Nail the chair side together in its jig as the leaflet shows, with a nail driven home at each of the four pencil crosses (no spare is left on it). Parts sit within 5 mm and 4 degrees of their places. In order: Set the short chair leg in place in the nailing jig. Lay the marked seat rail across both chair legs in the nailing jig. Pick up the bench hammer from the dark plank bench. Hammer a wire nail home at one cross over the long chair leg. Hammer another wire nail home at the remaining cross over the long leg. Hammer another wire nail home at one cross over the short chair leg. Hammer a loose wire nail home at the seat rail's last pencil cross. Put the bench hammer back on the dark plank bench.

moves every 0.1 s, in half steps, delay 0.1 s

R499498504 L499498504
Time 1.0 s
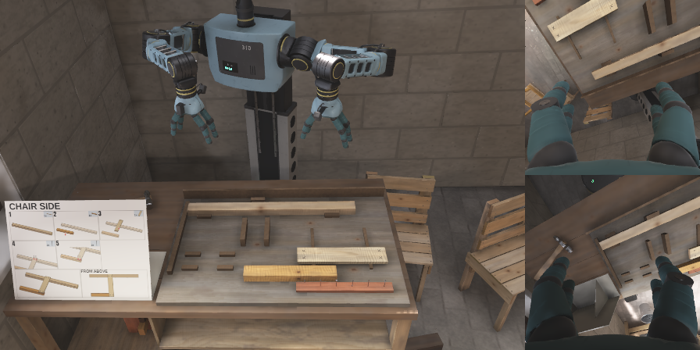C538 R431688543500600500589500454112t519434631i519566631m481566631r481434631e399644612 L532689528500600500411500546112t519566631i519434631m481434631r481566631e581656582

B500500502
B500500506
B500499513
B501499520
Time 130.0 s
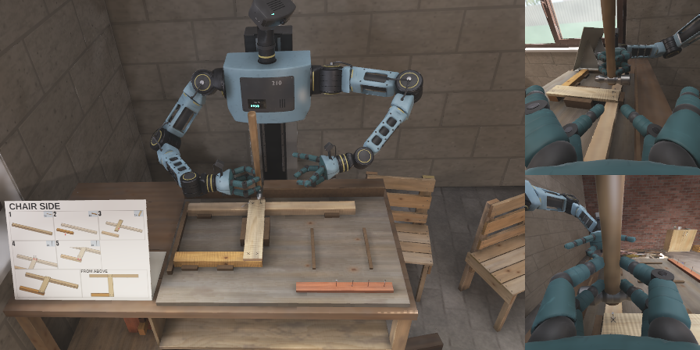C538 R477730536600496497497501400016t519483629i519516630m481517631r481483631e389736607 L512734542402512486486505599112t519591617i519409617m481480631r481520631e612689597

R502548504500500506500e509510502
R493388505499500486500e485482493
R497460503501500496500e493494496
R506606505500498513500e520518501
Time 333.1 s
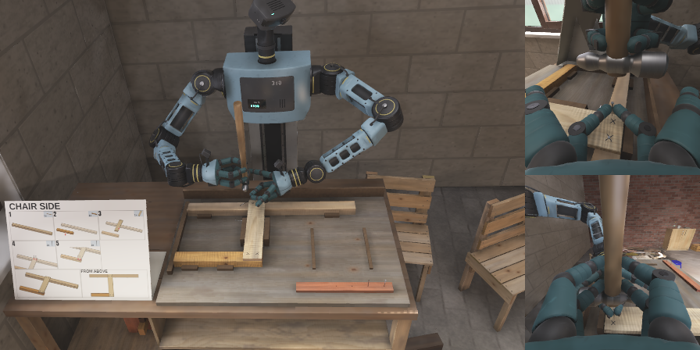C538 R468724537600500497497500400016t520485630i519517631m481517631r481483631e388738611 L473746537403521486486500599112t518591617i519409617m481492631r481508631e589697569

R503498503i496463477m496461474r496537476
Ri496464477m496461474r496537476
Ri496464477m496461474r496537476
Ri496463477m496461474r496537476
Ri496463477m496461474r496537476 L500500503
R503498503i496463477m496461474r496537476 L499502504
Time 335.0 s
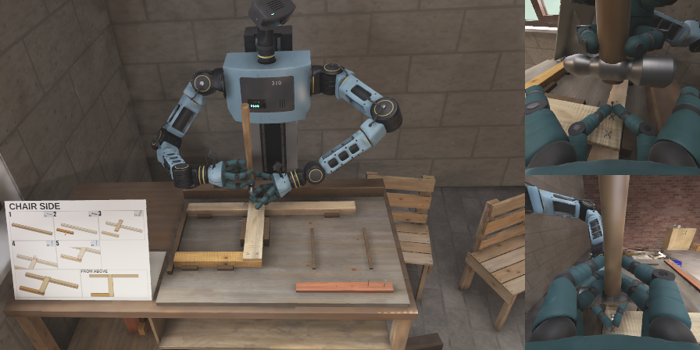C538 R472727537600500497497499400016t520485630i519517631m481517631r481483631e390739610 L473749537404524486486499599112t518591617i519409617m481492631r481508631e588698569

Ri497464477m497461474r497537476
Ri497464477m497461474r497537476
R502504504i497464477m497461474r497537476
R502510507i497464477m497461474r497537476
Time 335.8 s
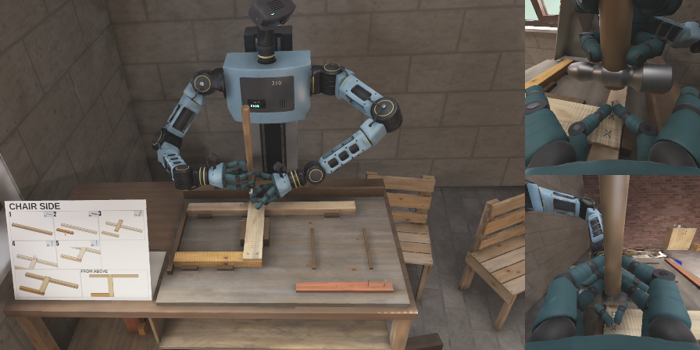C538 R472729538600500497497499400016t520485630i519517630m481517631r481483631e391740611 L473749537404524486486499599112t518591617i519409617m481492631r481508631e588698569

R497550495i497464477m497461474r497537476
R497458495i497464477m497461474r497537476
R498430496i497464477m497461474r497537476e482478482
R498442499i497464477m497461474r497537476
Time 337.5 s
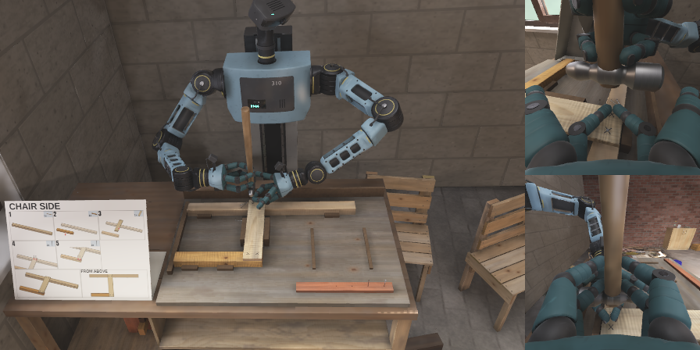C538 R473730536600500497497499400016t520485630i519517630m481517631r481483631e392740609 L475749538404524486486499599112t518591617i519409617m481492631r481508631e590696570

R525518505i497464477m497461474r497537476 L564496505499510504500
R523520504i497464477m497461474r497537476 L570500502499512507500
R523520504i497464477m497461474r497537476 L569502499498516509500
R519516503i497464477m497461474r497537476 L559502498498514509500
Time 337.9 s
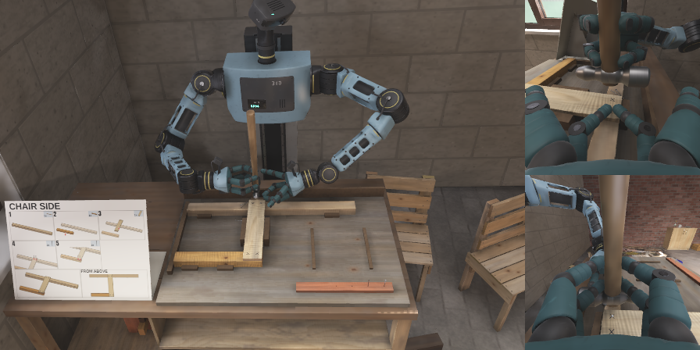C538 R476733537600500497497499400016t520485630i519517630m481517631r481483631e393741609 L485748538403522490490500600112t518591617i519409617m481492631r481508631e593691573

R513510503i497464477m497461474r497537476 L544500501499512507500
R507506504i497464477m497461474r497537476 L527500502
Ri497464477m497461474r497537476
R500498503i497464477m497461474r497537476 L503498503500502500500
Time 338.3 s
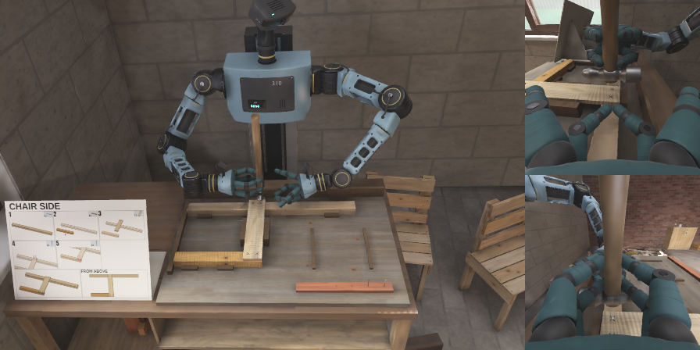C538 R479736537600500497497499400016t520485630i519517630m481517631r481483631e395743609 L494749538402517497497500600112t518591617i519409617m481492631r481508631e595689574

Ri497464477m497461474r497537476
Ri497464477m497461474r497537476
Ri497464477m497461474r497537476
Ri497464477m497461474r497537476
Ri497464477m497461474r497537476
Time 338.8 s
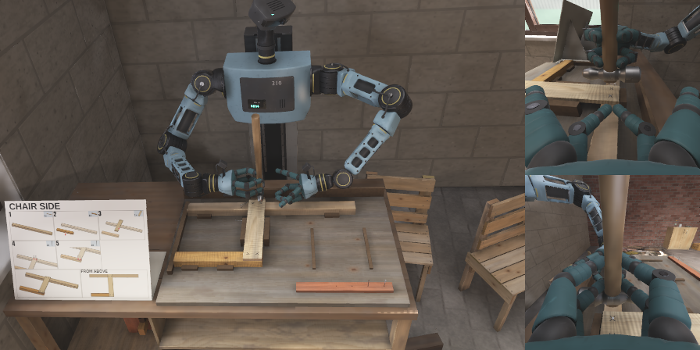C538 R479736537600500497497499400016t520485630i519517630m481517631r481483631e395743609 L494749538402517498498500600112t518591617i519409617m481492631r481508631e595689574

Ri497464477m497461474r497537476 L497498500
Ri497464477m497461474r497537476
Ri497464477m497461474r497537476
Ri497464477m497461474r497537476
Ri497464477m497461474r497537476
Ri497464477m497461474r497537476
R500498503i497464477m497461474r497537476
R500502503i497464477m497461474r497537476
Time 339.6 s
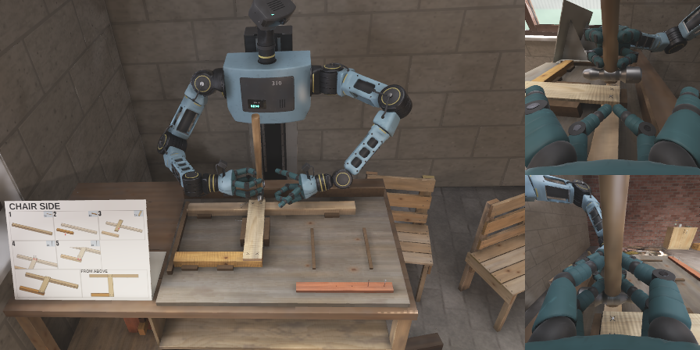C538 R479736537600500497497499400016t520485630i519517630m481517631r481483631e395743609 L494749538402517498498500600112t518591617i519409617m481492631r481508631e595689574

R500506503t499524488i497464477m497461474r497537476
R500512503i497464477m497461474r497537476
R500520503t500524488i497464477m497461474r497537476
R499526502i497464477m497461474r497537476
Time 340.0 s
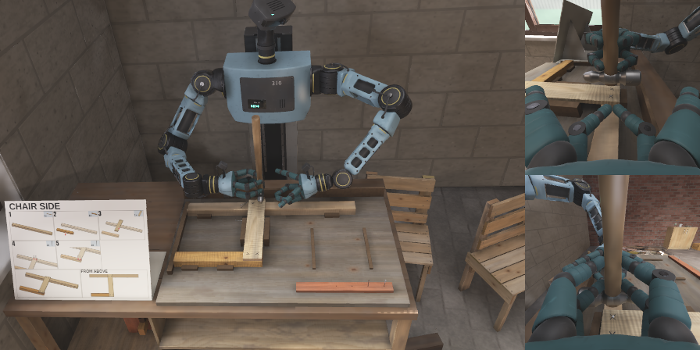C538 R479738537600500497497499400016t519485630i519517630m481517631r481483631e396743610 L494749538402517498498500600112t518591617i519409617m481492631r481508631e595689574

R499528502i497464477m497461474r497537476
R500526503i497464477m497461474r497537476
R500524503i497464477m497461474r497537476
R500518503i497464477m497461474r497537476
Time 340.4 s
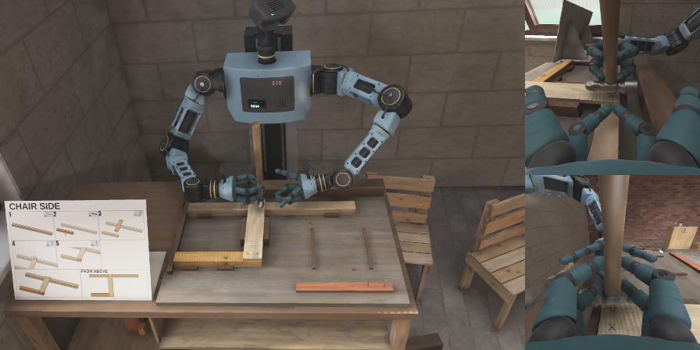C538 R479743537600500497497499400016t520485630i519517630m481517631r481483631e397745610 L494749538402517498498500600112t518591617i519409617m481492631r481508631e595689574

R500512503i497464477m497461474r497537476
Ri497464477m497461474r497537476
Ri497464477m497461474r497537476
Ri497464477m497461474r497537476
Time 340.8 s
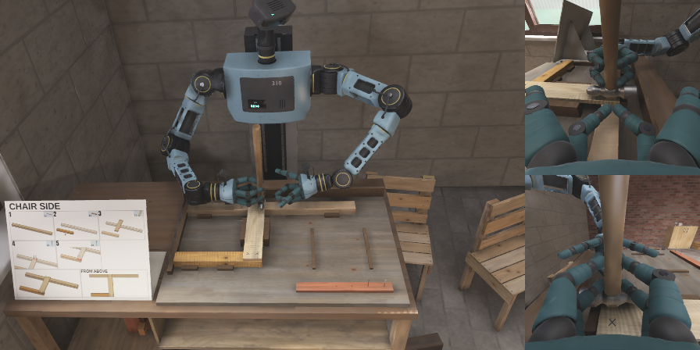C538 R479745537600500497497499400016t520485630i519517630m481517631r481483631e398745611 L494749538402517498498500600112t518591617i519409617m481492631r481508631e595689574

Ri497464477m497461474r497537476
Ri497464477m497461474r497537476
R499496502i497464477m497461474r497537476
R499492502i497464477m497461474r497537476
R499490502i497464477m497461474r497537476
R500494503i497464477m497461474r497537476
R500502503i497464477m497461474r497537476
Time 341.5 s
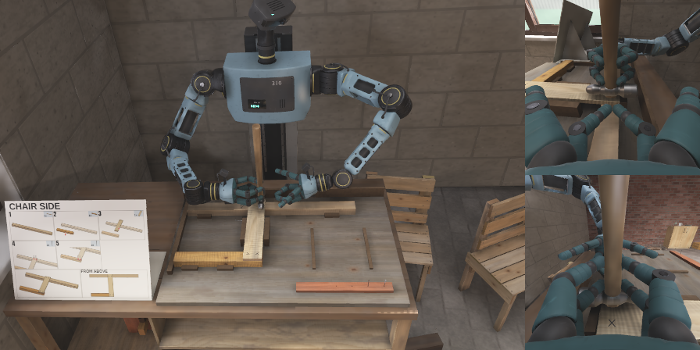C538 R479745537600500497497499400016t520485630i519517630m481517631r481483631e397745611 L494749538402517498498500600112t518591617i519409617m481492631r481508631e595689574

R500506503i497464477m497461474r497537476
R500508503i497464477m497461474r497537476
R500506503i497464477m497461474r497537476
R500504503i497464477m497461474r497537476
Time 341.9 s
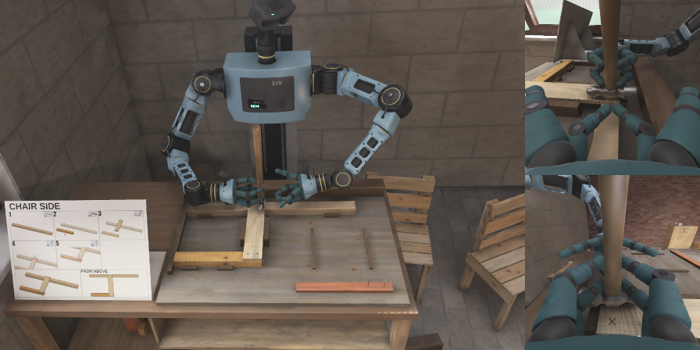C538 R479746537600500497497499400016t520485630i519517630m481517631r481483631e398745611 L494748538402517498498500600112t518591617i519409617m481492631r481508631e595689574

Ri497464477m497461474r497537476 L500500503
Ri497464477m497461474r497537476
Ri497464477m497461474r497537476
R499504502500500500500i497464477m497461474r497537476
Ri497464477m497461474r497537476
Ri497464477m497461474r497537476
Ri497464477m497461474r497537476
Ri497464477m497461474r497537476
R502498501i497464477m497461474r497537476
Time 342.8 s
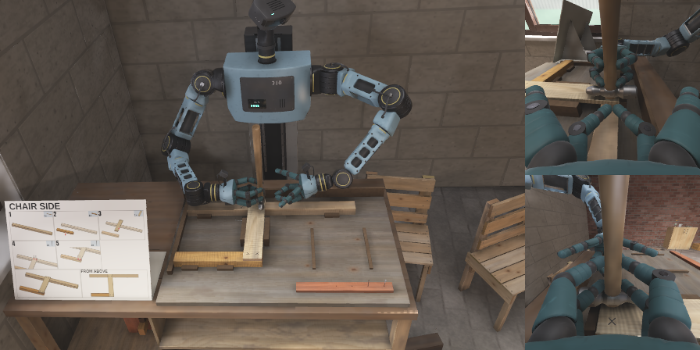C538 R479746537600500497497498400016t520485630i519517630m481517631r481483631e398745611 L494749538402517498498500600112t518591617i519409617m481492631r481508631e595689574

R502494501i497464477m497461474r497537476
R504494501i497464477m497461474r497537476
R506496502i497464477m497461474r497537476
R505498504i497464477m497461474r497537476
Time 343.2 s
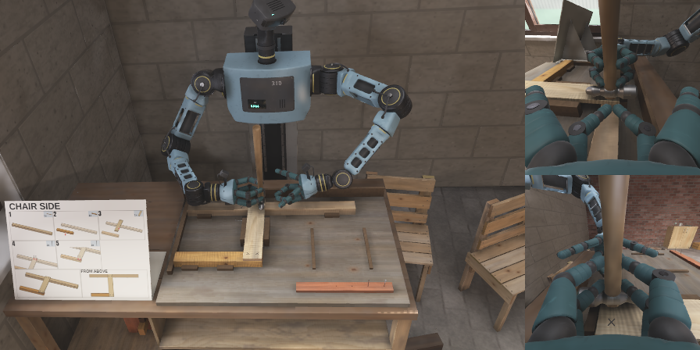C538 R480746536600500497497499400016t520485630i519517630m481517631r481483631e398745610 L494749538402517498498500600112t518591617i519409617m481492631r481508631e595689574

R502502504i497464477m498461474r497537476
R500504503i497464478m498461474r497537476
Ri497464478m498461474r497537476
R499504502i497464477m498461474r497537476
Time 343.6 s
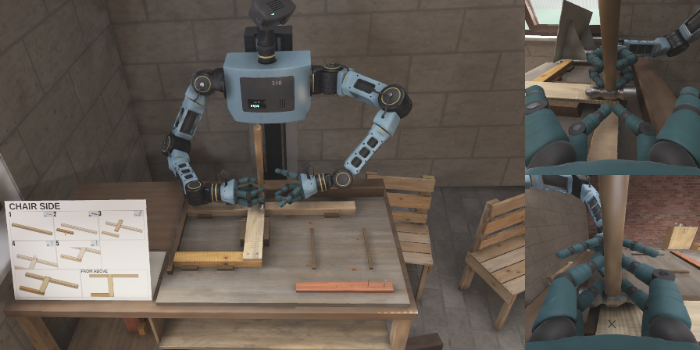C538 R480746537600500497497498400016t520485630i519517631m481517631r481483631e398745610 L494748538402517498498500600112t518591617i519409617m481492631r481508631e595689574

Ri497464477m498461474r497537476
Ri497464477m498461474r497537476
Ri497464478m498461474r497537476
Ri497464478m498461474r497537476
Ri497464477m498461474r498537476
Ri497464477m498461474r498537476
Ri497464478m498461474r498537476
R500498503i497464478m498461474r498537476
R502494501i497464478m498461474r498537476
R503494503i497464477m498461474r498537476
R504496501i497464477m498461474r498537476
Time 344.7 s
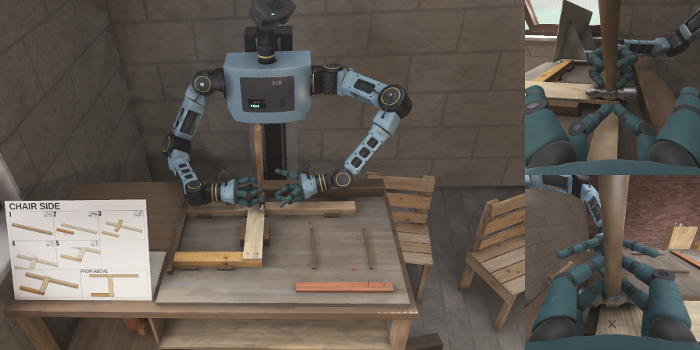C538 R480746536600500497497499400016t520485630i519517631m481517631r481483631e398745610 L494749538402517498498500600112t518591617i519409617m481492631r481508631e595689574

R503500503i497464478m498461474r498537476
R503502503i497464478m498461474r498537476
R500504503i497464478m498461474r498537476
Ri498464477m498461474r498537476
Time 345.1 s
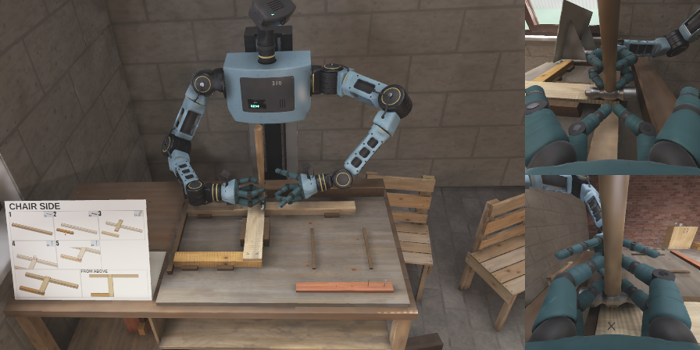C538 R480746536600500497497499400016t520485630i519517631m481517631r481483631e399746610 L494749538402517498498500600112t518591617i519409617m481492631r481508631e595689574

Ri498464477m498461474r498537476
Ri498464478m498461474r498537476
Ri498464478m498461474r498537476
Ri498464478m498461474r498537476
Ri498464478m498461474r498537476
Ri498464478m498461474r498537476
Ri498464478m498461474r498537476
Ri498464478m498461474r498537476
R499498502i498464478m498461474r498537476
R496492502i498464478m498461474r498537476
R489492504i498464478m498461474r498537476
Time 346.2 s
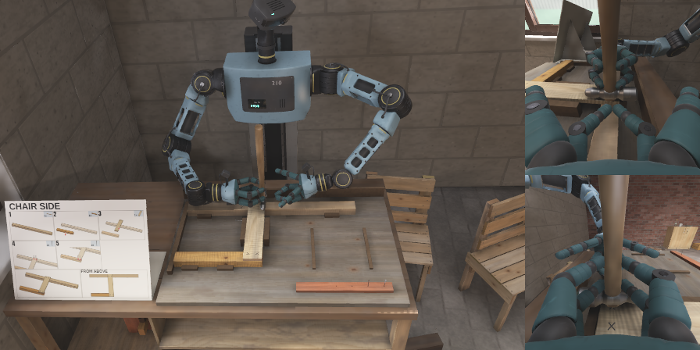C538 R480746536600500497497499400016t520485630i519517631m481517631r481483631e399746610 L494749538402517498498500600112t518591617i519409617m481492631r481508631e595689574

R485494503i498464478m498461474r498537476
R488498505i498464478m498461474r498537476
R495504503i498464478m498461474r498537476
R497506503i498464478m498461474r498537476
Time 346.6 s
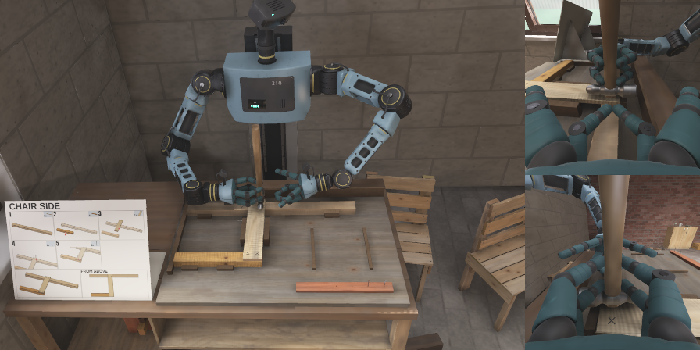C538 R478745537600500497497499400016t520485630i519517631m481517631r481483631e398745611 L494749538402517498498500600112t518591617i519409617m481492631r481508631e595689574

R500506503i498464478m498461474r498537476
Ri498464478m498461474r498537476
Ri498464478m498461474r498537476
Ri498464478m498461474r498537476
Ri498464478m498461474r498537476
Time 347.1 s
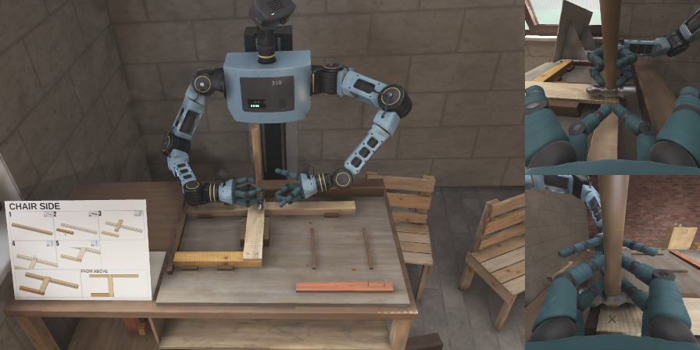C538 R478746537600500497497498400016t520485630i519517631m481517631r481483631e398745611 L494749538402517498498500600112t518591617i519409617m481492631r481508631e595689574

Ri498464478m498461474r498537476
Ri498464478m498461474r498537476
Ri498464478m498461474r498537476
Ri498464478m498461474r498537476
R499498502i498464478m498461474r498537476
R499494502i498464478m498461474r498537476
R496494502i498464478m498461474r498537476e493494496
R495496503i498464478m498461474r498537476e493494496
R496500505i498464478m498461474r498537476
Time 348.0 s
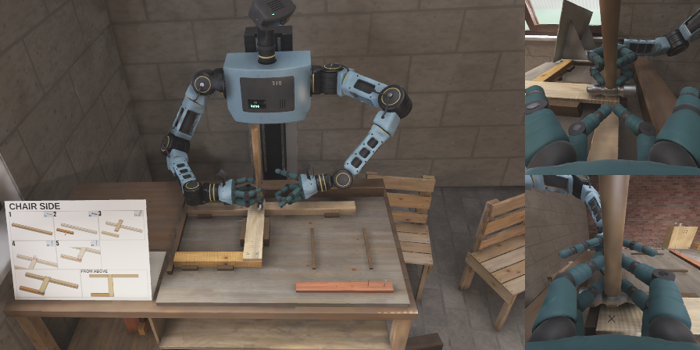C538 R478746537600500497497499400016t520485630i519517631m481517631r481483631e397745611 L494749538402517498498500600112t518591617i519409617m481492631r481508631e595689574

R497502503i498464478m498461474r498537476
R499504502i498464478m498461474r498537476
Ri498464478m498461474r498537476
Ri498464478m498461474r498537476
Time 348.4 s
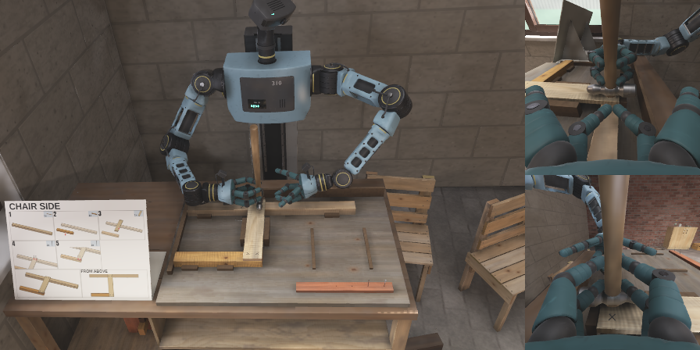C538 R477746537600500497497498400016t520485630i519517631m481517631r481483631e397745611 L494748538402517498498500600112t518591617i519409617m481492631r481508631e595689574

Ri498464478m498461474r498537476
Ri498464478m498461474r498537476
R500504503i498464478m498461474r498537476
Ri498464478m498461474r498537476
Ri498464478m498461474r498537476
Ri498464478m498461474r498537476
R499502502i498464478m498461474r498537476 L502498501
R499494502i498464478m498461474r498537476 L511498502
R499480502i498464478m498461474r498537476 L526498501
R490454502i498464478m498461474r498537476 L550498503
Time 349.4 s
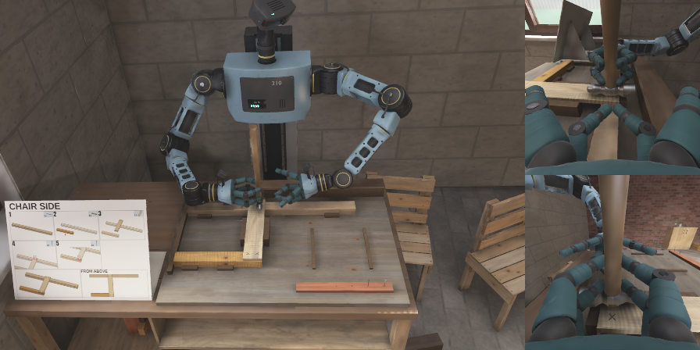C538 R477746537600500497497499400016t520485630i519517631m481517631r481483631e397745611 L495749538402517498498500600112t518591617i519409617m481492631r481508631e595689574

R480426504i498464478m498461474r498537476 L573494504
R468410507i498464478m498461474r498537476 L591484504
R461406506i498464478m498461474r498537476 L598474500500498500500
R465424504i498464478m498461474r498537476 L594470486500490500500
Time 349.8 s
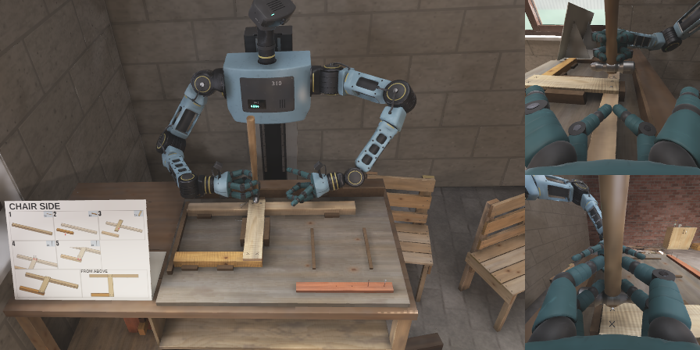C538 R473733537600500497497499400016t520485630i519517631m481517631r481483631e391741611 L508747538402517498498500600112t518591617i519409617m481492631r481508631e603686582

R475446502i498464478m498461474r498537476 L583474468499480502500e541500556
R487472502i498464478m498461474r498537476 L568486445499470502500e533520547
Ri498464478m498461474r498537476e495494496 L557500428499462502500e522530532
Ri498464478m498461474r498537476 L548506420497456503500e511528515
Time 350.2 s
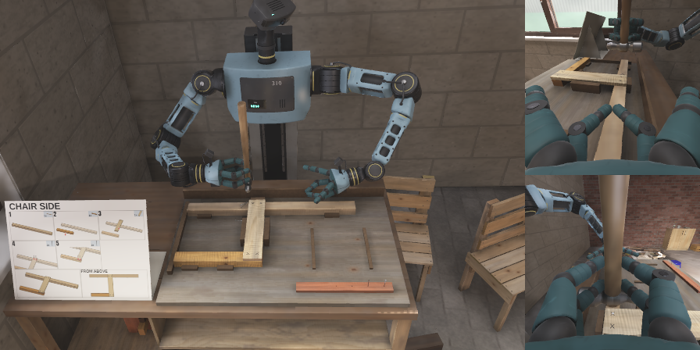C538 R469725537600500497497499400016t520485630i519517631m481517631r481483631e389739610 L521743532402517487487500599112t518591617i519409617m481492631r481508631e608686590

Ri498464478m498461474r498537476 L545508417497454503500
Ri498464478m498461474r498537476 L543508416497452503500
Ri498464478m498461474r498537476e501502498 L544510414499452502500e503530505
Ri498464478m498461474r498537476 L544508414497452500500
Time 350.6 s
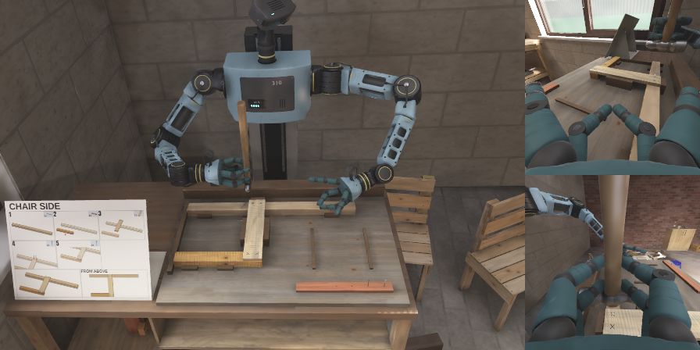C538 R469725537600500497497499400016t520485630i519517631m481517631r481483631e389738610 L531745515410515459458501591112t518591617i519409617m481492631r481508631e610692592

Ri498464478m498461474r498537476 L546508416497450500500
Ri498464478m498461474r498537476 L543508416497450503500
Ri498464478m498461474r498537476 L543510416497450503500
Ri498464478m498461474r498537476 L542510415499452502500
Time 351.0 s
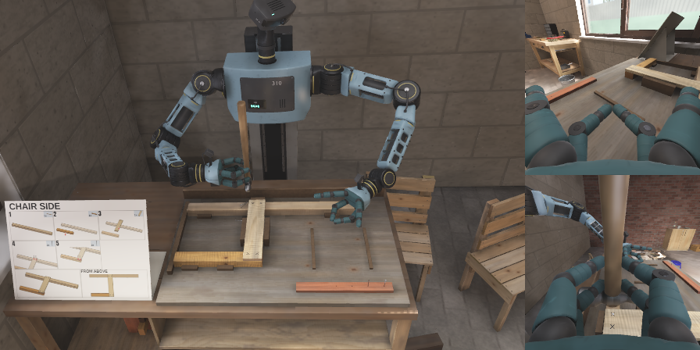C538 R469725537600500497497499400016t520485630i519517631m481517631r481483631e389738610 L539747498426513434434501575112t518591617i519409617m481492631r481508631e609697591

Ri498464478m498461474r498537476 L542510415499452502500
Ri498464478m498461474r498537476 L542510415499452502500
Ri498464478m498461474r498537476 L543510416499452502500e470532467
Ri498464478m498461474r498537476 L542510415499452502500
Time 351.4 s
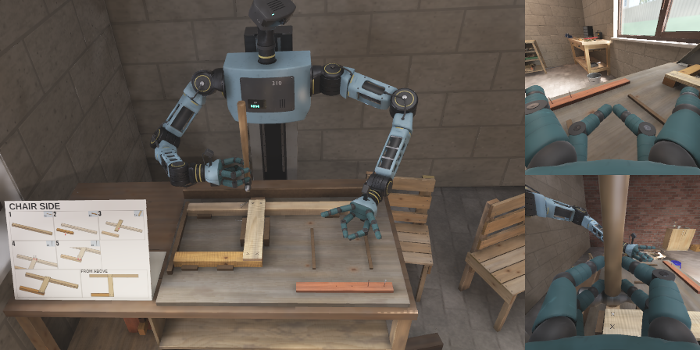C538 R469725537600500497497499400016t520485630i519517631m481517631r481483631e389738610 L546748484444512418417501556112t518591617i519409617m481492631r481508631e607702588

Ri498464478m498461474r498537476 L540512416499454502500
Ri498464478m498461474r498537476 L532518419499460502500
Ri498464478m498461474r498537476 L523522427500468500500
Ri498464478m498461474r498537476 L511526438500480500500
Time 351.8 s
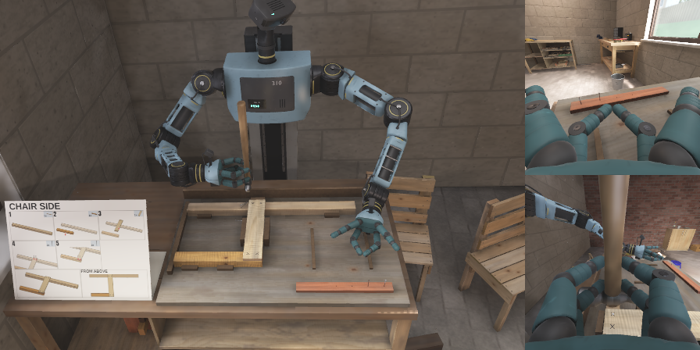C538 R469725537600500497497499400016t520485630i519517631m481517631r481483631e389738610 L554750469468511406405500532112t518591617i519409617m481492631r481508631e600706581

Ri498464478m498461474r498537476 L502528449
Ri498464478m498461474r498537476 L497524463
Ri498464478m498461474r498537476 L497518476
Ri498464478m498461474r498537476 L496510489
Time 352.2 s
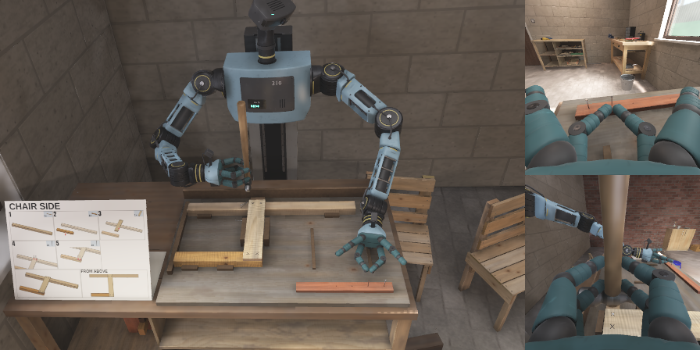C538 R469725537600500497497499400016t520485630i519517631m481517631r481483631e389738610 L556755458476511404403500524112t518591617i519409617m481492631r481508631e591711575

Ri498464478m498461474r498537476
Ri498464478m498461474r498537476
Ri498464478m498461474r498537476
Ri498464478m498461474r498537476
